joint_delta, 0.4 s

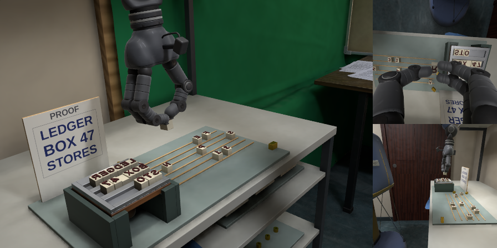R joints 131 20 -119 108 -70 38 76, 669 -42 177, -11 -5 -99, -13 99 -4, 9, tips 0 -17 159, 15 14 160, -15 14 160. Torso joints 556. Base. Camera 125 316 421, 74 -56 -37, -62 -79 -5

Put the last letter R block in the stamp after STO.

R493428543483506542569491t500504498i500497498m500498498 T498 B500500500
